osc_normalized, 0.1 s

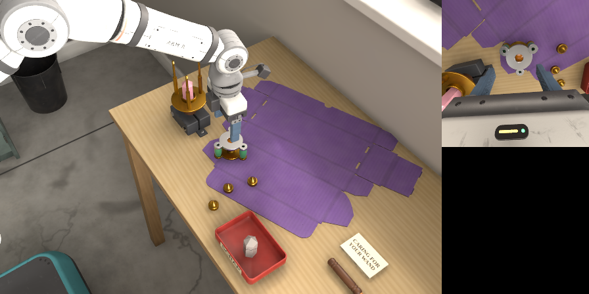R 718 -141 101, 0 1 -100, -16 -99 -1, 76. Camera 292 -730 926, 36 51 -78, 82 -58 -1

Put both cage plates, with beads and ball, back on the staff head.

[0.003, -0.010, -0.048, 0.000, 0.000, 0.000, -0.39]
